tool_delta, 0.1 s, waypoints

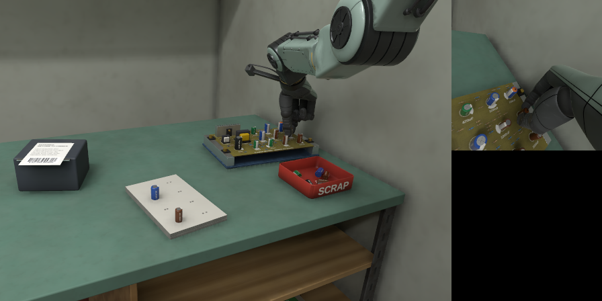R 200 341 1017, 2 100 4, 55 -4 84, 0, tips 19 42 149, 21 71 150, 8 52 89, -13 48 79. Camera 1177, 2 38 93, 100 -5 0

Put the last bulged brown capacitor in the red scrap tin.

R500499482500499500501t501513496i502488496m500499496r500500496
